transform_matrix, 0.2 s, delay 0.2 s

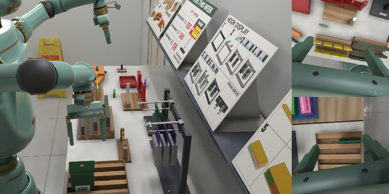R 370 -294 225, 8 -42 -91, -98 -18 0, 93. L 467 402 363, 26 0 -97, 0 -100 0, 110. Base. Camera 398 -1288 856, 14 89 -43, 99 -14 4
right matrix: 0.158 -0.984 0.078 0.370 -0.892 -0.176 -0.416 -0.294 0.423 -0.004 -0.906 0.225; gripper: 0.093
left matrix: 0.967 0.000 0.256 0.467 0.000 -1.000 -0.001 0.402 0.256 0.001 -0.967 0.363; gripper: 0.110
base: 0.000 0.000 0.000

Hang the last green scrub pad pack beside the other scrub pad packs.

right matrix: 0.012 -1.000 0.010 0.349 -0.905 -0.015 -0.424 -0.299 0.424 -0.003 -0.905 0.183
